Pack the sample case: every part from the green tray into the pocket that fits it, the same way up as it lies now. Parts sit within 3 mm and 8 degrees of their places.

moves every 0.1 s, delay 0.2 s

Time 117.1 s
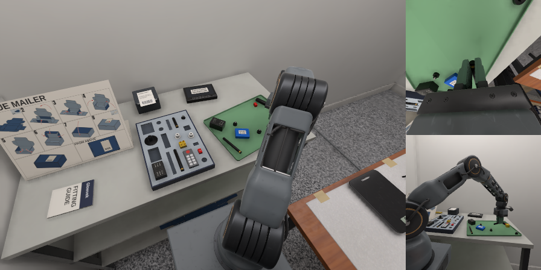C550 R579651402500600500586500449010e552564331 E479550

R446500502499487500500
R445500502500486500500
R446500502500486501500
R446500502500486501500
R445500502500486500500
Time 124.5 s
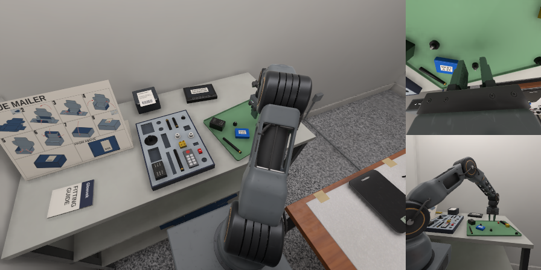C550 R568651407499600500593501535027e547565334 E479550

R554501500500501499500
R553501500
R548502500
R539505500
R528507500500501500500
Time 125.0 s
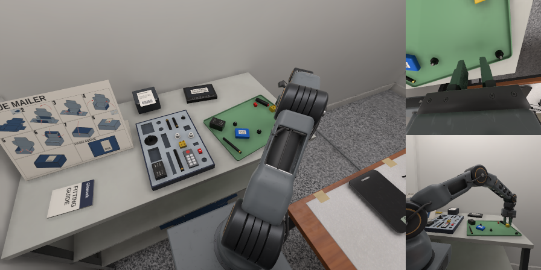C550 R598651407499600500594501534027e561576336 E479550

R517506500
R509505501
R503504500
R501503500
hold
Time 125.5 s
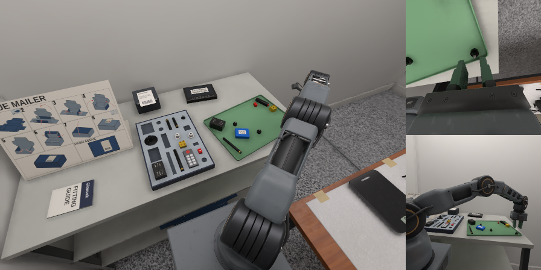C550 R612654407499600500594501533027e569586337 E479550

R500501500
hold
hold
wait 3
R500505500
R500511500
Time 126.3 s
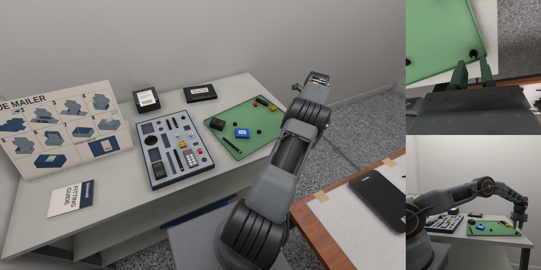C550 R612655407499600500594501533027e569587337 E479550

R500516500
R500518500
R500515500
R500510500
R500504500
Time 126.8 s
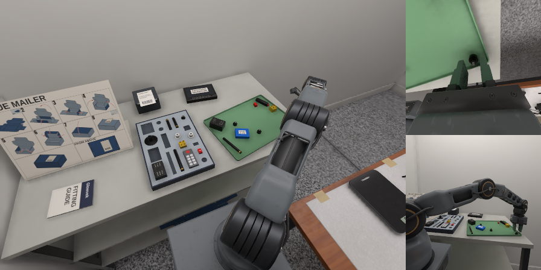C550 R612662407499600500594501533027e570589338 E479550

hold
hold
R500500500500500500473
hold
hold
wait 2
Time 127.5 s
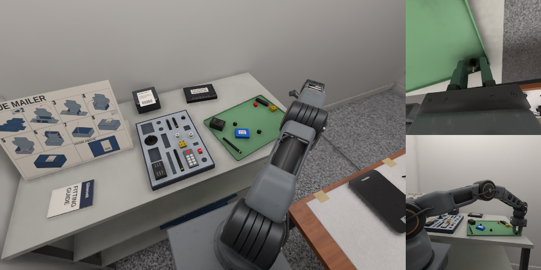C550 R612664407499600500594501533027e570591339 E479550

hold
hold
R499499500
R500497500
R500491500
R499484499
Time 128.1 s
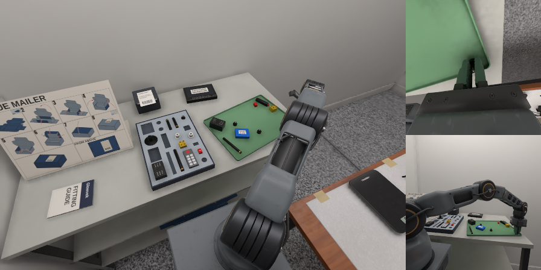C550 R612664407499600500594501533010e570590339 E479550

R492473496
R484465492
R471470486500499500500
R460483480
R454493477
